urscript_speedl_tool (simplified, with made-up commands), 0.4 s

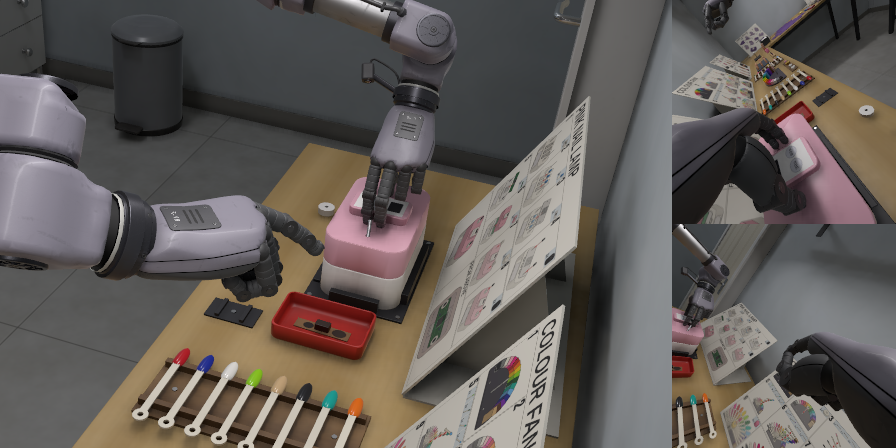R -22 467 624, 44 88 20, 79 -48 37, 0, tips 32 78 95, 26 110 122, 5 41 64, -11 37 59, -27 36 54. L 128 644 1097, -1 100 1, 29 0 96, 69, tips 15 -6 124, 24 -89 126, 5 -91 125, -11 -40 66, -27 -38 59. Base. Camera 759, 5 53 85, 100 -10 0

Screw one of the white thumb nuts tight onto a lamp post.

right: speedl(in_tool([0.000, 0.000, 0.000, 0.00, 0.00, 0.00]), a=5)
right: rq_move(255)
right: set_thumb([0.000, 0.000, 0.000])
right: set_index([0.000, 0.000, 0.000])
right: set_middle([0.000, 0.000, 0.000])
right: set_ring([0.000, 0.000, 0.000])
right: set_little([0.000, 0.000, 0.000])
left: speedl(in_tool([0.000, 0.000, -0.005, 0.00, 0.00, 0.00]), a=5)
left: rq_move(75)
left: set_thumb([0.000, 0.000, 0.000])
left: set_index([0.000, 0.000, 0.000])
left: set_middle([0.000, 0.005, 0.001])
left: set_ring([0.000, 0.000, 0.000])
left: set_little([0.000, 0.000, 0.000])
set_base([0.000, 0.000, 0.000])
